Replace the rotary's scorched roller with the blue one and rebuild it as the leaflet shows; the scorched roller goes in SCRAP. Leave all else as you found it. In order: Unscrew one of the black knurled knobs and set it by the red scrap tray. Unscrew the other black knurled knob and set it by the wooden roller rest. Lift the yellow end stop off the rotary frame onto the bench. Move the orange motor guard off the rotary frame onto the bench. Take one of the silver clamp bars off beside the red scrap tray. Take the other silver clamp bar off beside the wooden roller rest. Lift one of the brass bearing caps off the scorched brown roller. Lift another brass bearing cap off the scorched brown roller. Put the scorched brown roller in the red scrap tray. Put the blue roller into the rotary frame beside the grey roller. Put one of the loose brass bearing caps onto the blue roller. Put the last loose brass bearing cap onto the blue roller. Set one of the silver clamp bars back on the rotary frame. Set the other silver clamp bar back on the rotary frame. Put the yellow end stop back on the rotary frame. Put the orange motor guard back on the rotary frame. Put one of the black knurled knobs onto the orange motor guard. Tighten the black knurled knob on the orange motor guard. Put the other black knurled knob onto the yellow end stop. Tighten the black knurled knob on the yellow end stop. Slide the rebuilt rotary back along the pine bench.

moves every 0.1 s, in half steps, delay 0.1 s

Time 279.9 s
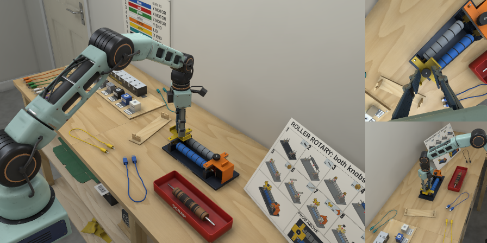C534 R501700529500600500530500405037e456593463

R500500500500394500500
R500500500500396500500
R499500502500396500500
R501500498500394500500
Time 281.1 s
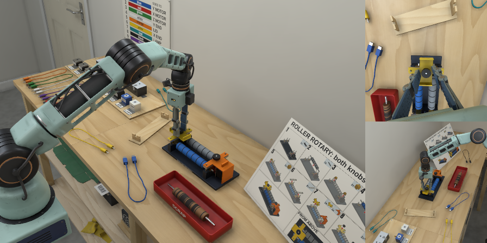C534 R501700529500600500553500585037e468598454

R500500500500396500500
R501500498500400500500
R500502500500418500500
R500502500500442500500
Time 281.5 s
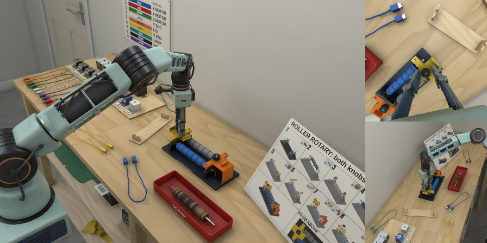C534 R501700529500600500468500595037e472601451

R500500500500468500500
hold
hold
R500500500500502500463
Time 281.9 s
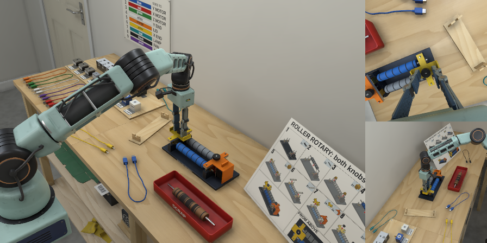C534 R501700529500600500443500582037e473602450

hold
hold
hold
hold
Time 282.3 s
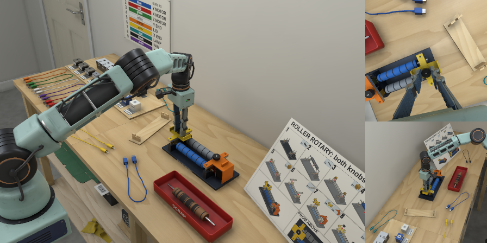C534 R501700529500600500443500582027e473602450

hold
hold
hold
R499500502502544501500
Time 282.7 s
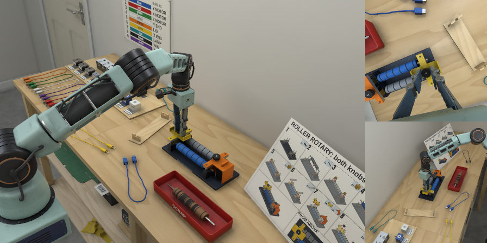C534 R501700529500600500444500583026e473602450

R499500502502588501500
R499500502500602500500
R499500502500602500500
R499500502500604500500e487490508
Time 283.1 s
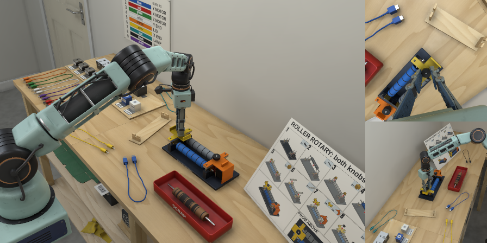C534 R501700529500600500482500598026e471600452

R499500502500606500500
R499500502500604500500
R499500502501604498500
R499500502501606498500
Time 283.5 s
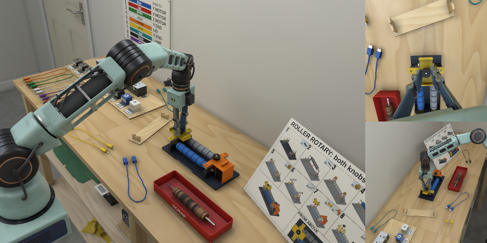C534 R501700529499600500565500576026e468598454

R499498502500604500500
R499498502500604500500
R499498502501604498500
R499498502500604500500
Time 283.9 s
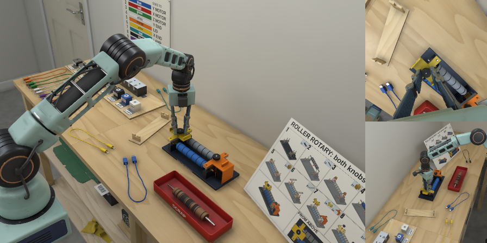C534 R501700529499600500600501506026e463595458

R499498502500604500500
R499498502500604500500
R499498502500606500500
R499498502498604499500e484496513
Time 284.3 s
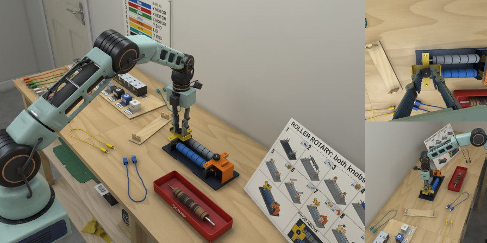C534 R501701529499600501575501434026e459594461

R499498502500604500500
R499498502500606500500
R499498502500606500500
R499498502500604500500
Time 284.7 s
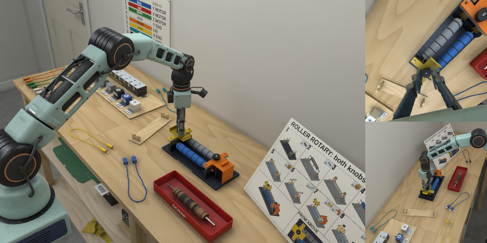C534 R501701529499600501505501400026e455593464

R499498502500604500500
R499498502500606500500
R499498502500604500500
R499496502500604500500
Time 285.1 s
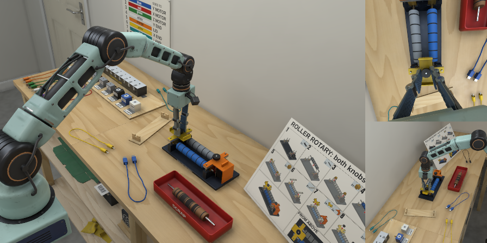C534 R501701529500600501433500426026e450592468

R499496502500604500500
R499496502500604500500
R499496502500600500500
R499496502500582500500
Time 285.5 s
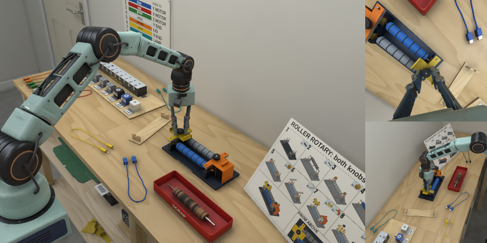C534 R501701528500600501401500487026e446593471

R499496502500560500511
R499496502500530500500
R499496502500508500500
hold
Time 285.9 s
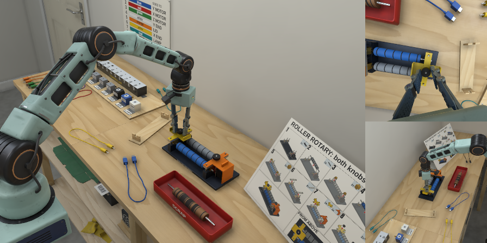C534 R501701529500600501408500540029e443594474

hold
hold
hold
R500500500500456500500
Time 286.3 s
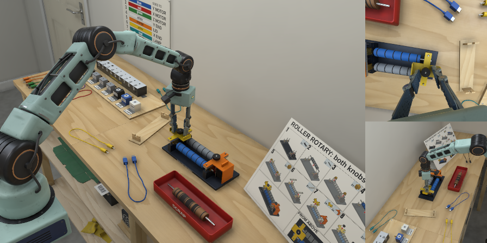C534 R501700529500600501409500541037e443594474

R500502500500412500500
R501500498500398500500
R501500498500398500500
R500500500500394500500
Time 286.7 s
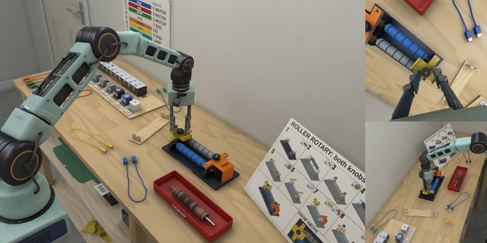C534 R501700529500600501402500481037e446593471

R502500501500394500500
R502500501500396500500e526500479
R500500500500398500500
R500500500500398500500
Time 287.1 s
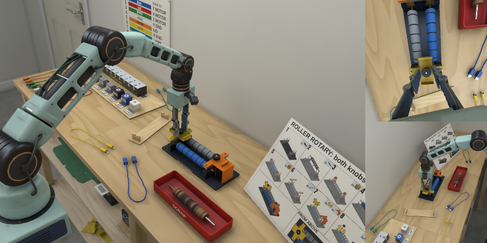C534 R501700529500600501438501422037e451592467

R499500502500396500500
R500502500499396502500
R500502500497396501500
R500500500500394500500
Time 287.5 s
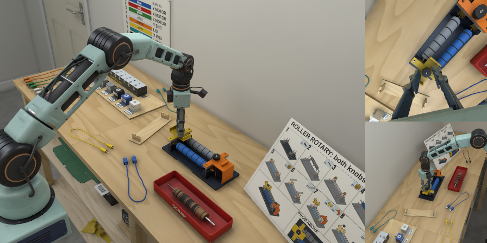C534 R501701529499600500521500402037e455593464

R500498500500396500500
R500500500500396500500
R499502502500394500500
R500500500500396500500
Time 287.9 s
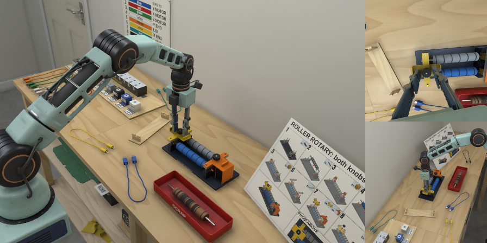C534 R501700529500600500585500447037e459594461

R500500500500398500500
R500500500500396500500e525512481
R500502500500396500500
R498500499499394502500
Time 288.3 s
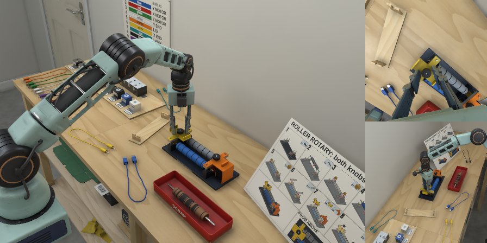C534 R501700529500600501599500512037e464595457

R498500499500394500500
R500500500500396500500
R500500500500396500500
R499500502500396500500
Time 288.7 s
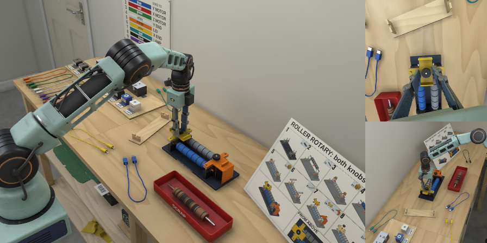C534 R501700529500600500552500585037e468598454

R498502499500396500500
R498502499500396500500
R501500498500400500500
R500500500500418500500
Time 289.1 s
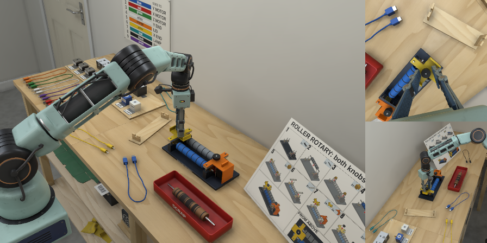C534 R501700529500600501486499599037e471600451

R500502500500442500500
R500500500500470500500
hold
hold
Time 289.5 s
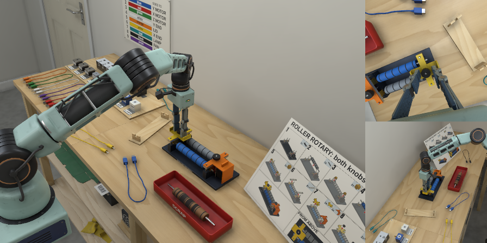C534 R501700529500600501443499582037e473602450

R500500500500500500463
hold
hold
hold
hold
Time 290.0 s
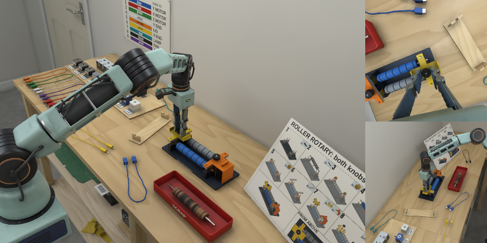C534 R501700529500600501443500582027e473602450

hold
hold
hold
R499500502500544500500e499500502
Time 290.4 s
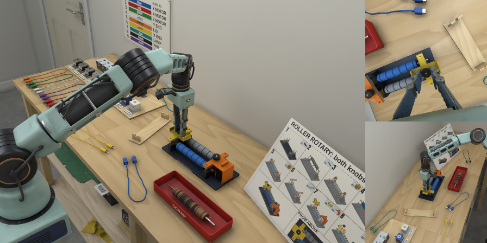C534 R501700529500600501443500582026e473602450

R499500502500588500500
R499500502500604500500
R499500502500604500500
R499500502500606500500
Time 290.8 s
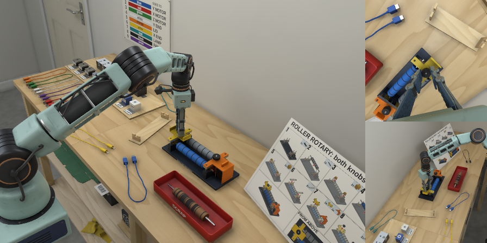C534 R501700529500600500482500598026e471601451

R499500502500604500500
R499500502500604500500
R499500502500604500500
R499500502500604500500
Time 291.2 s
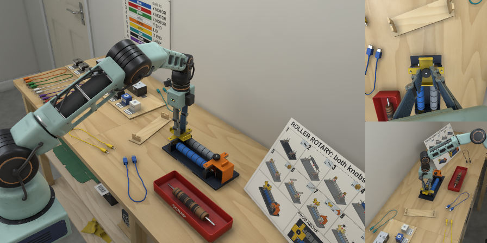C534 R501701529500600500565500576026e467598454

R499498502500606500500
R499498502500606500500
R499498502500604500500e485492511
R499498502500604500500
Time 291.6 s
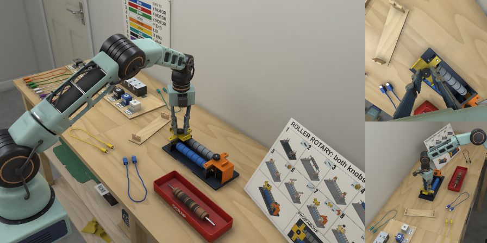C534 R501701529499600501600501507026e463595458

R499498502500604500500
R499498502500604500500
R499498502500606500500
R499498502500604500500
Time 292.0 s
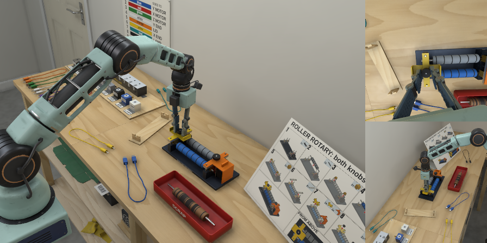C534 R501701529499600501575501434026e459594461

R499498502500604500500
R499498502500604500500
R499498502500604500500
R499498502500604500500
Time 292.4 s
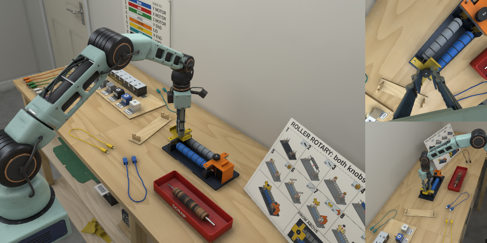C534 R501701529499600501515501401026e455593464

R499498502500604500500
R499498502500606500500
R499498502500604500500e483500515
R499496502500606500500
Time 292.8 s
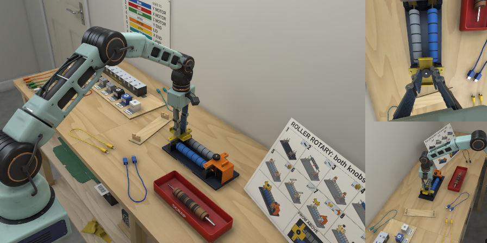C534 R501701528500600501433500426026e450593468

R499496502500604500500
R499496502500604500500
R499496502500600500500
R498496503500582500500
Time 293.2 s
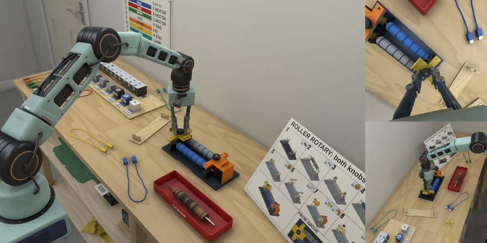C534 R501701528500600501401500486026e446593471

R498496503500558500511
R499496502500530500500
hold
R501500498
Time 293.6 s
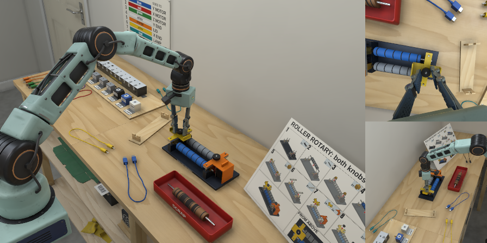C534 R501701529500600501409500541033e443594474

hold
hold
hold
R500500500500458500500
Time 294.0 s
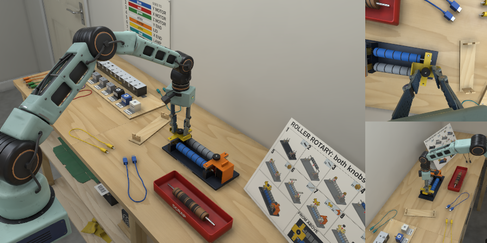C534 R501701529500600501409500541037e443594474

R500500500500414500500
R501500498500396500500
R501500498500396500500
R500500500500396500500
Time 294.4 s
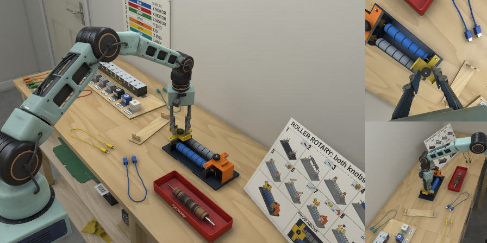C534 R501701529500600501402500481037e446593471

R500500500500396500500
R500500500500394500500e528500481
R502500501500394500500
R502500501500396500500
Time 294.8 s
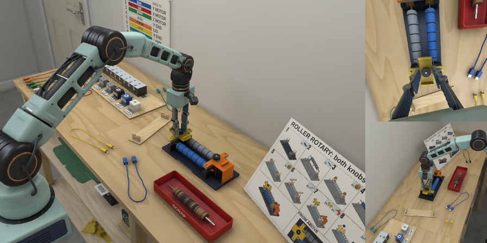C534 R501701529500600501446501416037e451592467

R500502500500398500500
R500502500500396500500
R500500500499396502500
R499500502498394499500
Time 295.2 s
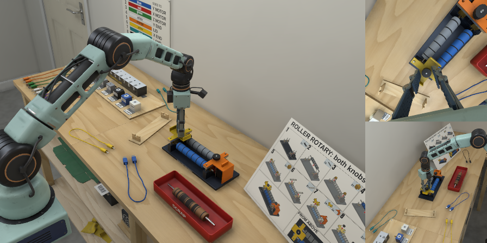C534 R501701529500600501511501401037e455593464

R500500500500396500500
R500500500500396500500
R500500500500396500500
R497500501500394500500
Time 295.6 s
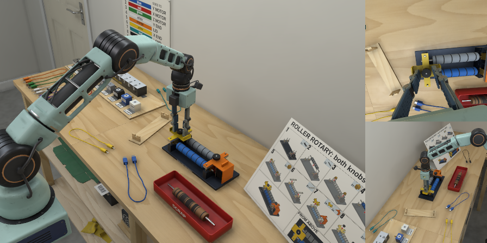C534 R501701529500600501584500446037e459594461

R500500500500396500500
R500502500500396500500
R500502500500396500500e526514484
R498500499500396500500
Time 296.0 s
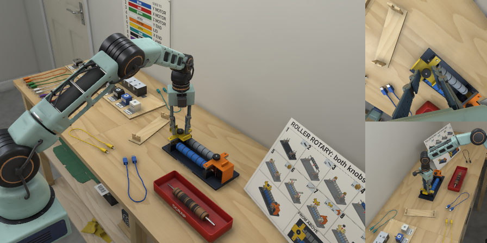C534 R501701529500600501597500523037e463595457

R501500498500396500500
R498502499500396500500
R500500500500396500500
R500500500500396500500
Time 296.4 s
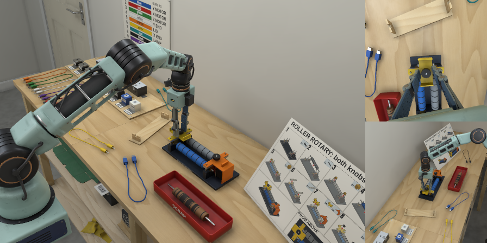C534 R501701529500600501552499585037e468598454

R500500500500396500500
R498502499500396500500
R500500500500400500500
R500500500500420500500
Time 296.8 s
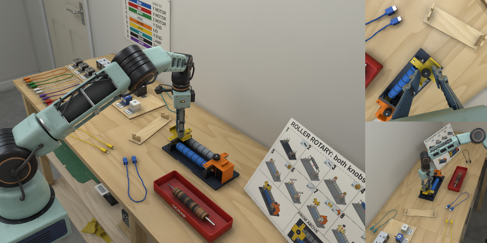C534 R501701529500600501476499597037e471600451

R500500500500444500500e511512491
R500500500500468500500
hold
hold
